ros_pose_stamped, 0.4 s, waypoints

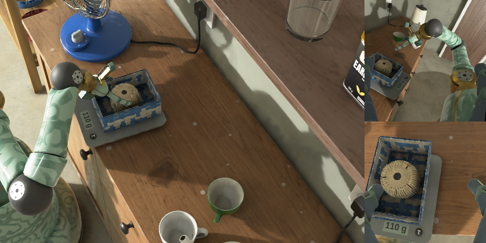R 364 -269 987, 67 5 -74, 7 -100 0, 74, tips 0 -43 97, 0 42 97. L 235 53 1193, 18 -97 -15, -94 -21 26, 83, tips 0 50 96, 0 -49 97. Camera 70 -1028 2046, 30 48 -83, 87 -50 2
right_pose: {position: {x: 0.3635, y: -0.2688, z: 0.9869}, orientation: {x: -0.932, y: -0.033, z: -0.360, w: 0.012}}
right_gripper: {position: 0.0745}
right_thumb: {thumb_x: 0.0000, thumb_y: -0.0431, thumb_z: 0.0966}
right_index: {index_x: 0.0000, index_y: 0.0422, index_z: 0.0972}
left_pose: {position: {x: 0.2346, y: 0.0532, z: 1.1932}, orientation: {x: 0.641, y: -0.403, z: 0.442, w: 0.481}}
left_gripper: {position: 0.0832}
left_thumb: {thumb_x: 0.0000, thumb_y: 0.0497, thumb_z: 0.0964}
left_index: {index_x: 0.0000, index_y: -0.0494, index_z: 0.0967}

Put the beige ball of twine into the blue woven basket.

finished: true
